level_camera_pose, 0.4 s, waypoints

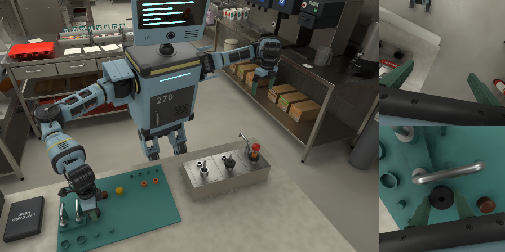R -363 875 581, 0 100 -1, -34 0 94, 45. L 384 610 1129, 0 100 0, 84 0 54, 110. Base. Camera 906, 1 60 80, 100 -2 0
R409719395500600499466500594045 L596652532500600500584500554110 B500500500

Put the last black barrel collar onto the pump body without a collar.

R421708400500600500448500586035
